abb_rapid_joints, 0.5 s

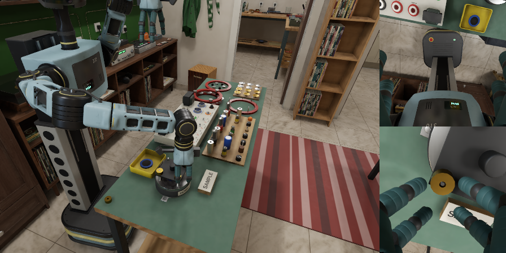R joints 99 36 -114 64 -75 77 102, 590 -275 104, 0 -1 -100, -22 97 -1, 31, tips 18 -24 130, 19 24 131, -19 20 130, -19 -20 130. L joints 154 -6 -128 47 -18 111 -46, 412 0 510, 0 0 -100, 0 -100 0, 112, tips 19 66 131, 19 -66 131, -19 -66 131, -19 66 131. Torso joints 675. Base. Camera 702 -811 680, -14 82 -56, 98 19 3
T_ROB_R: MoveAbsJ [99.0,35.7,-113.9,64.3,-75.5,76.7,102.5], vmax, fine, tool0;
T_ROB_R: g_MoveTo 31.4;
T_ROB_R: Set_thumb [18.4,-23.7,130.5];
T_ROB_R: Set_index [18.6,23.9,131.2];
T_ROB_R: Set_middle [-18.6,20.0,130.1];
T_ROB_R: Set_ring [-18.6,-19.9,130.2];
T_ROB_L: MoveAbsJ [153.9,-6.1,-127.5,46.9,-18.4,111.0,-46.1], vmax, fine, tool0;
T_ROB_L: g_MoveTo 111.7;
T_ROB_L: Set_thumb [18.6,66.1,131.0];
T_ROB_L: Set_index [18.6,-66.1,131.0];
T_ROB_L: Set_middle [-18.6,-66.1,131.0];
T_ROB_L: Set_ring [-18.6,66.1,131.0];
Set_torso [674.7];
Set_base [0.0,0.0,0.0];

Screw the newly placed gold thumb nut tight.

T_ROB_R: MoveAbsJ [97.9,37.3,-110.7,68.6,-78.4,77.5,59.4], vmax, fine, tool0;
T_ROB_R: g_MoveTo 6.0;
T_ROB_R: Set_thumb [18.4,-16.3,130.3];
T_ROB_R: Set_index [18.6,14.0,129.3];
T_ROB_R: Set_middle [-18.6,11.5,129.2];
T_ROB_R: Set_ring [-18.6,-11.4,129.2];
T_ROB_L: MoveAbsJ [153.8,-6.2,-127.5,46.8,-18.4,111.0,-46.1], vmax, fine, tool0;
